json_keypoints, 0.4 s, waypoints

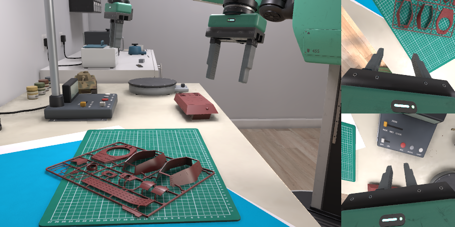R 576 -545 220, 9 -6 -99, -35 -94 2, 26. L 681 -71 185, 30 2 -96, 3 -100 -1, 66. Camera 1283 297 293, -73 -63 -26, -65 76 1
{"right": {"points": [565.2, -537.5, 339.6, 584.3, -522.9, 219.7, 568.2, -566.5, 220.9]}, "left": {"points": [645.7, -73.8, 299.7, 682.6, -113.8, 184.5, 679.7, -28.2, 185.7]}}

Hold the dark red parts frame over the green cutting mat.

{"right": {"points": [633.5, -525.4, 275.6, 657.5, -532.6, 157.8, 646.1, -549.6, 158.3]}, "left": {"points": [704.7, -102.6, 237.8, 766.4, -135.2, 133.6, 762.1, -62.6, 133.7]}}
